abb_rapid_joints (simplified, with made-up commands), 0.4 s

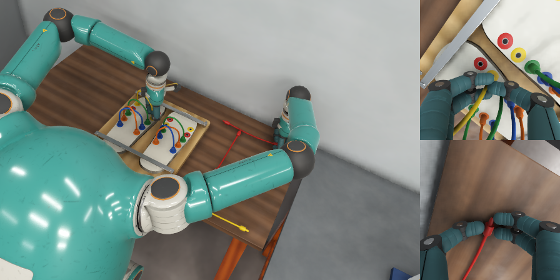R joints 116 73 -94 67 -75 79 -11, 622 -391 781, -2 -1 -100, -88 -47 2, 12, tips 0 -16 130, 12 13 131, -12 12 131. L joints 126 46 -82 106 -85 88 -50, 472 25 832, 8 7 -99, -73 -68 -11, 0, tips 0 5 129, 12 -3 131, -12 -3 131. Torso joints 329. Base. Camera -280 -398 1752, 62 17 -76, 43 -89 15
T_ROB_R: MoveAbsJ [116.3,73.1,-94.1,66.9,-75.3,79.2,-10.6], v10, fine, tool0;
T_ROB_R: g_MoveTo 11.7;
T_ROB_R: Set_thumb [0.0,-16.2,130.0];
T_ROB_R: Set_index [11.5,12.7,130.8];
T_ROB_R: Set_middle [-11.5,12.5,130.9];
T_ROB_L: MoveAbsJ [126.1,45.8,-81.6,105.7,-85.5,88.5,-49.5], v10, fine, tool0;
T_ROB_L: g_MoveTo 0.0;
T_ROB_L: Set_thumb [0.0,5.3,129.1];
T_ROB_L: Set_index [11.5,-2.9,131.4];
T_ROB_L: Set_middle [-11.5,-3.4,131.3];
Set_torso [328.6];
Set_base [0.0,0.0,0.0];

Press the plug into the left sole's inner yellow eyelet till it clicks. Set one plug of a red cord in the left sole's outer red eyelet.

T_ROB_R: MoveAbsJ [116.2,72.8,-94.1,66.3,-75.2,79.3,-10.9], v10, fine, tool0;
T_ROB_R: g_MoveTo 7.1;
T_ROB_R: Set_thumb [0.0,-14.1,129.3];
T_ROB_R: Set_index [11.5,10.1,130.1];
T_ROB_R: Set_middle [-11.5,8.9,130.2];
T_ROB_L: MoveAbsJ [124.2,44.0,-83.1,105.5,-87.9,87.0,-48.4], v50, fine, tool0;
T_ROB_L: Set_thumb [0.0,5.0,128.7];
T_ROB_L: Set_index [11.5,0.4,130.8];
T_ROB_L: Set_middle [-11.5,-0.7,130.9];
Set_base [-0.1,-0.1,0.0];
